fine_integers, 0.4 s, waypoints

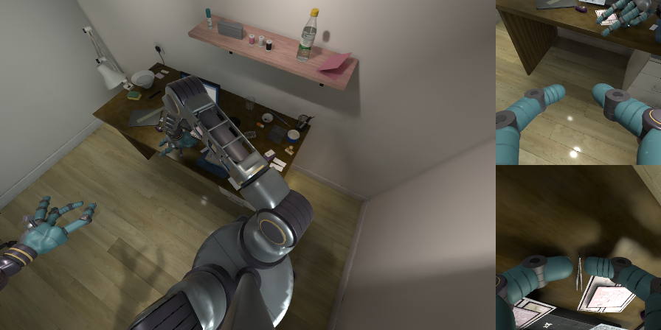R 858 -185 4, 25 -8 -97, 49 87 5, 14, tips 0 -23 208, 37 165 206, 0 20 210, -37 164 206. L 723 402 230, 53 -68 -51, -77 -64 5, 40, tips 0 35 232, 37 -164 207, 0 -32 234, -37 -164 207. Camera 25 -39 1116, 34 -31 -89, -66 -75 0
85751,-18508,428,7324,27844,-253,1400,0,-2251,20756,3685,16452,20644,0,1979,21016,-3685,16414,20632,72324,40177,22963,21785,-9895,12018,3950,0,3548,23155,3685,-16392,20676,0,-3232,23411,-3685,-16393,20674

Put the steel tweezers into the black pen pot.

85757,-18516,411,7325,27841,-247,113,0,-1524,20755,3685,16448,20659,0,1297,21017,-3685,16399,20657,72325,40186,22959,21787,-9892,12016,4006,0,3555,23140,3685,-16314,20720,0,-3250,23415,-3685,-16316,20719
